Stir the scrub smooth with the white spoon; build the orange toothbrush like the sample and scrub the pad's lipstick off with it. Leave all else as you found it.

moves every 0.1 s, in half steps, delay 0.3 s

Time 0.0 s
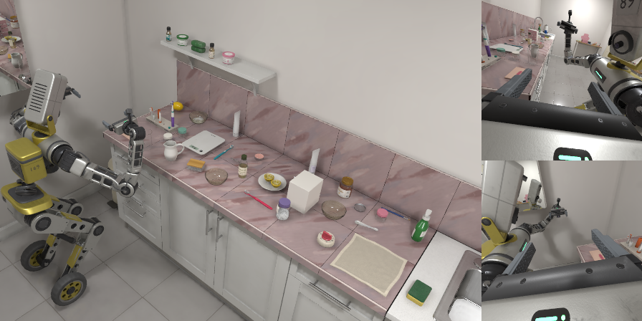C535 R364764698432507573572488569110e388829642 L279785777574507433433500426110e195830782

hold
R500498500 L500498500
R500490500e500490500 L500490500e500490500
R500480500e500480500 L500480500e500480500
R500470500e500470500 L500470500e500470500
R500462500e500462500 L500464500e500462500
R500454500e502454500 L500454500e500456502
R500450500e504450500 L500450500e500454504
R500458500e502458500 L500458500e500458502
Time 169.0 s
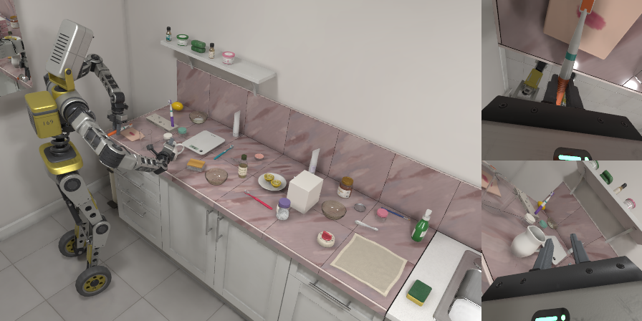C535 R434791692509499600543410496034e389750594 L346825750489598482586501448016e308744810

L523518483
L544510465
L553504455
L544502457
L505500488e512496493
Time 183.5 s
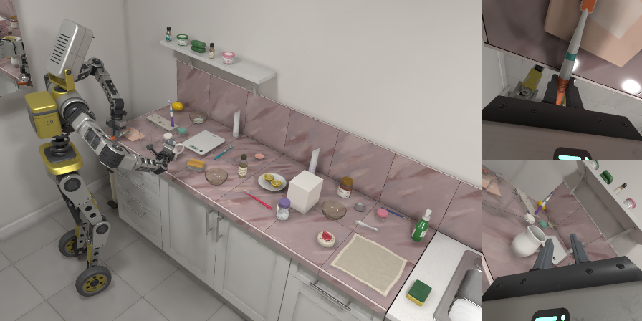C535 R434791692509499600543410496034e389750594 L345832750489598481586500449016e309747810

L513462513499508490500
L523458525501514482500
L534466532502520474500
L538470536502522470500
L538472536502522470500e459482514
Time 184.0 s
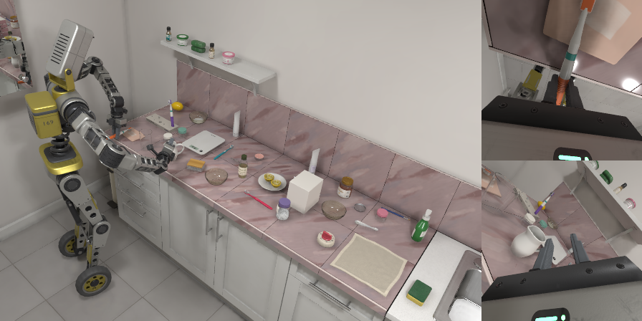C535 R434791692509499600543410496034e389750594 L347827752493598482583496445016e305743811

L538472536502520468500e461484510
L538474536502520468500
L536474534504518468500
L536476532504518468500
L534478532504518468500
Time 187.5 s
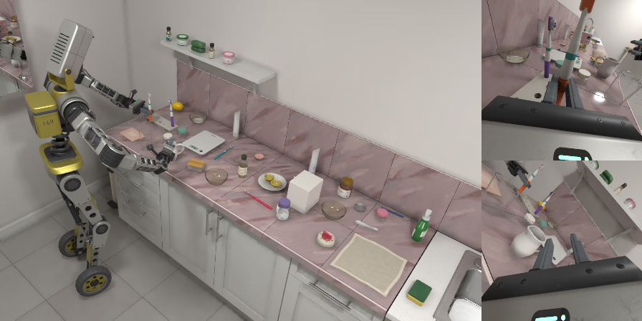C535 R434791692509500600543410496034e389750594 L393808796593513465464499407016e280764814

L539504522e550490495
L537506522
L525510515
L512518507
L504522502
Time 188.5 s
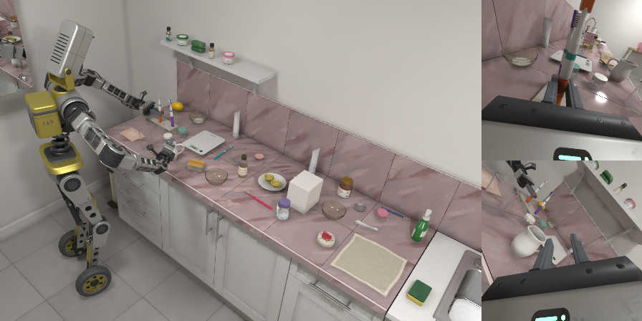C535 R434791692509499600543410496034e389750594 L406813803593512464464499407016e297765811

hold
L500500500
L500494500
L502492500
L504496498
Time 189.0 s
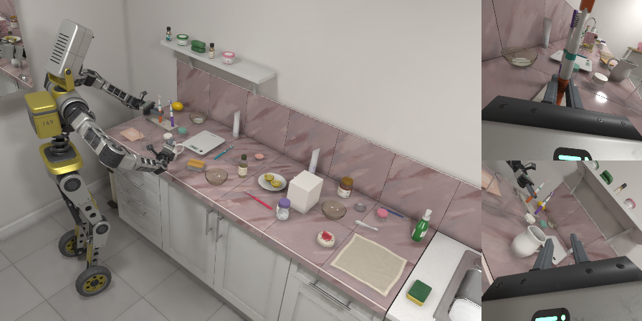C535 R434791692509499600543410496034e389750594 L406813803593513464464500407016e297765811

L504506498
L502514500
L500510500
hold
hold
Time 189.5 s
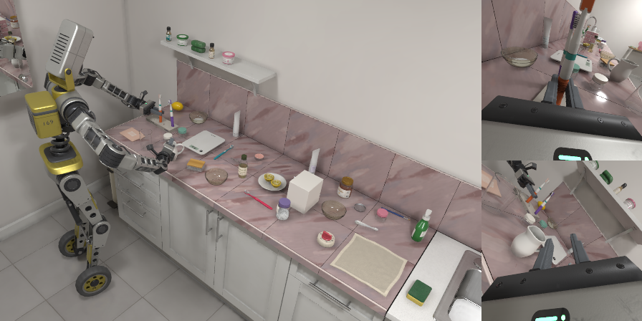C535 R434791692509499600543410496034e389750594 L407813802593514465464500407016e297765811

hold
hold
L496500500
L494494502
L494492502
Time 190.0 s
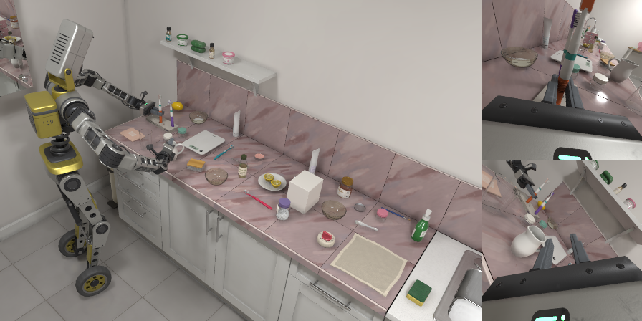C535 R434791692509499600543410496034e389750594 L407813802593513465464500407016e297765811

L494496502
L496506502
L498514500
L500510500
L500506500
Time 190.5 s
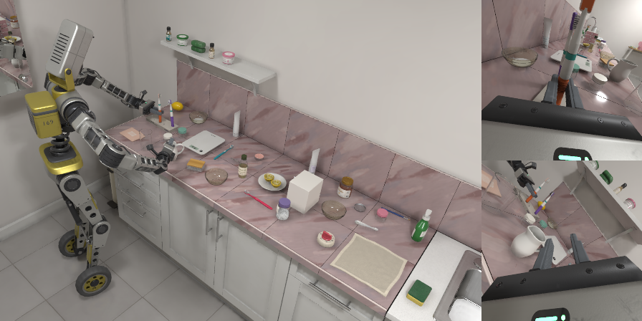C535 R434791692509499600543410496034e389750594 L406812803593514465464500407016e296764811

hold
hold
hold
L500512500
L500522500
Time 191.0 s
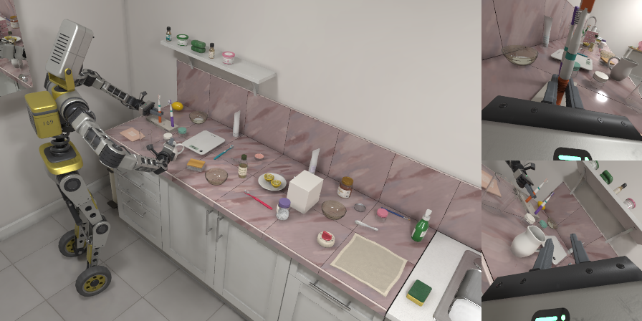C535 R434791692509499600543410496034e389750594 L406814803593514465464500407016e296765811

L500518500
hold
hold
hold
hold
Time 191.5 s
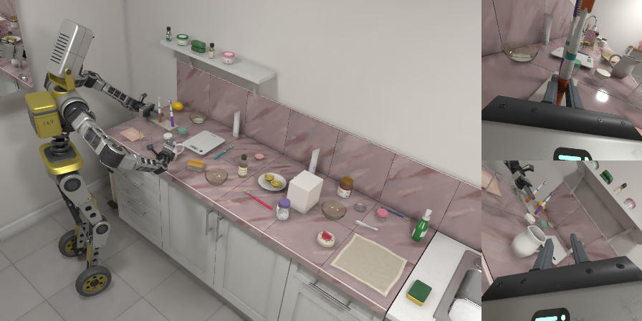C535 R434791692509500600543410496034e389750594 L406817803592514465464500407016e297767810

L498500500500500500520
hold
L500500500
hold
L488496505
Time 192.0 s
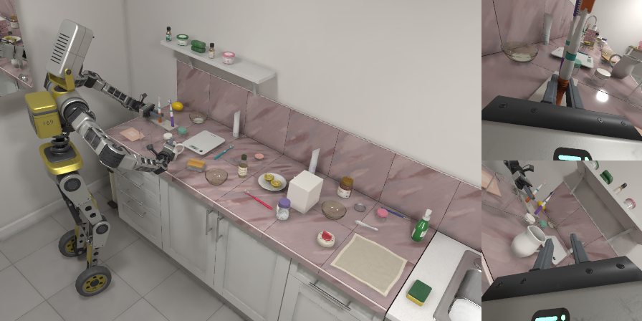C535 R434791692509499600543410496034e389750594 L405817803593514465464500407036e297767810

L465486514
L453472521500498500500
L459454522502496500500
L473454526506488502500
L488470535510476501500
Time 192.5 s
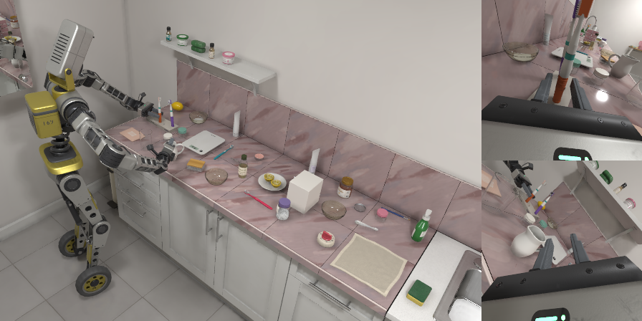C535 R434791692509499600543410496034e389750594 L401815805593514465465500406036e291764813

L494490540512468503500
L495502544512464505500
L490506541512468507500
L488508531509476512500
L489508523507482512500
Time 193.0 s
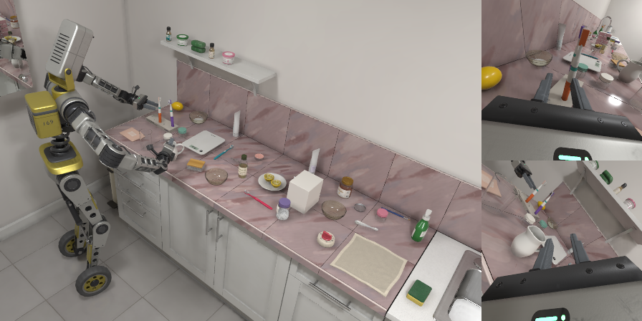C535 R434791692509499600543410496034e389750594 L396807814597518485484507402036e278764814

L487510523507484514500
L479516525507484522500
L472520528504482528500
L467522522500488532500
L465522510496498534500
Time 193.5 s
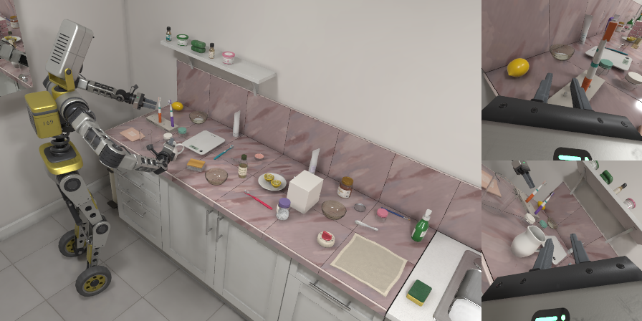C535 R434791692509499600543410496034e389750594 L392810821595530507502514401036e270776808

L464516494490510531500
L467510480483520523500
L472498474480528509500
L480488469478530497500
L488476469479528487500
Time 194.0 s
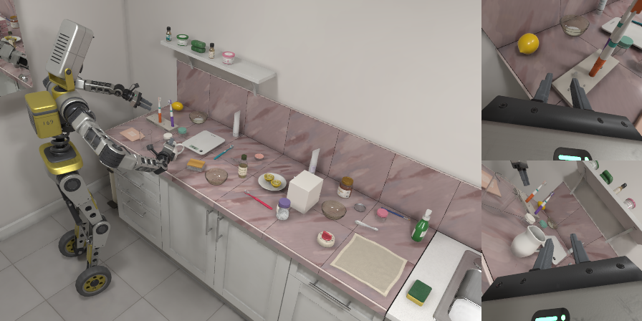C535 R434791692509499600543410496034e389750594 L383815823583556506500511401036e267770811

L492468472483526479500
L495464476486522473500
L497460482490518467500
L497456488492512464500
L498456494494508464500
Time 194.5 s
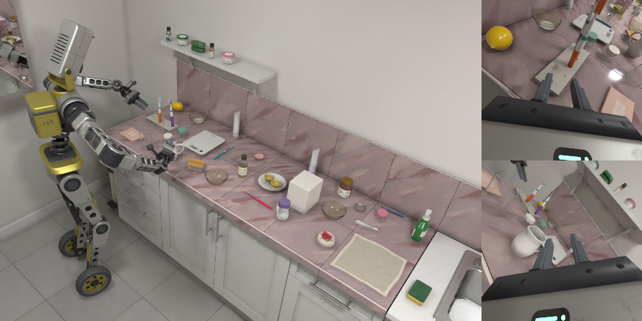C535 R434791692509499600543410496034e389750594 L378810816585547476475495403036e263773809

L500462496494506468500
L498470498496504474500
L498484500497502484500
hold
L502500500
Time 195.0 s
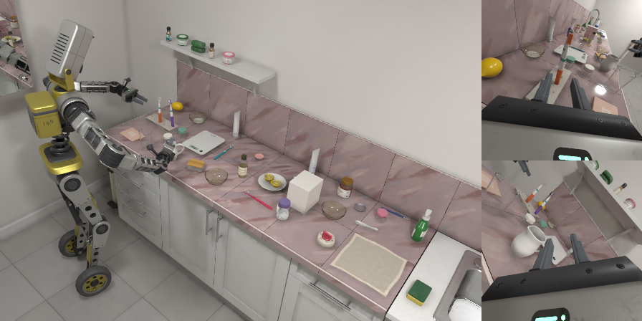C535 R434791692509499600543410496034e389750594 L378799814592518465465498406036e261781804

hold
hold
L500500500
hold
hold
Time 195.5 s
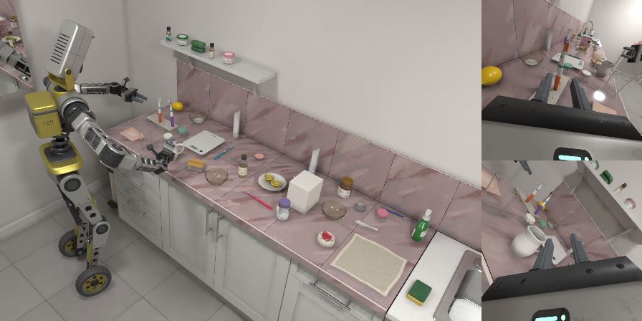C535 R434791692509499600543410496034e389750594 L378798814592513464464499407036e262783803

hold
hold
hold
hold
hold
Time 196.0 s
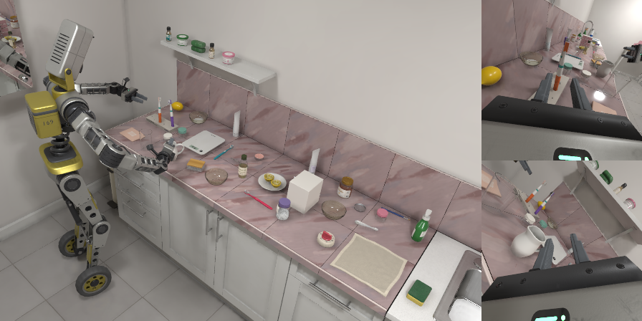C535 R434791692509499600543410496034e389750594 L378798814592513464464499407036e262783803

hold
hold
hold
hold
hold
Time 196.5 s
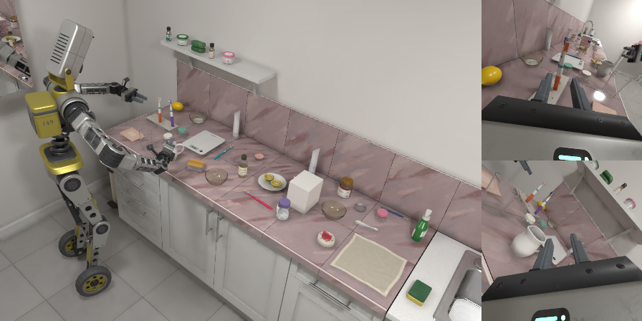C535 R434791692509499600543410496034e389750594 L378798814592513464464499407036e262783803

hold
hold
hold
hold
hold
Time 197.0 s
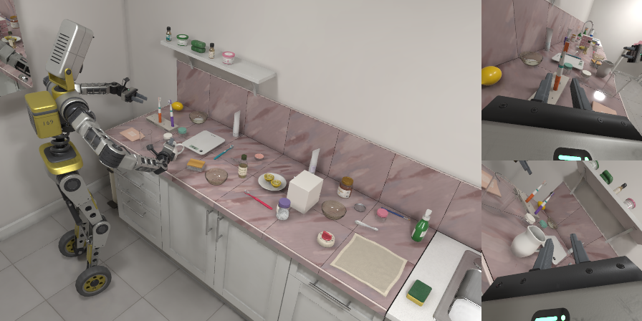C535 R434791692509499600543410496034e389750594 L378798814592513464464499407036e262783803

done
